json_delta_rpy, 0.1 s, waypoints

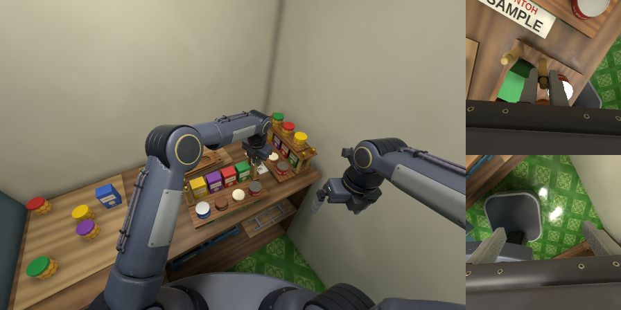R 310 -289 232, 0 0 -100, 0 -100 0, 110. L 574 -94 135, 11 -9 -99, -64 -77 0, 14. Base. Head 1 46. Camera 53 -1 726, 69 1 -73, 1 -100 0

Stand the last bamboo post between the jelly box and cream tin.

{"right": {"position": {"x": -0.1, "y": -0.2, "z": 0.0}, "rotation": {"roll": -0.1, "pitch": -0.1, "yaw": 0.0}}, "left": {"position": {"x": -0.1, "y": 0.0, "z": -11.0}, "rotation": {"roll": -0.2, "pitch": 0.3, "yaw": 0.3}, "grip": 0.00}}
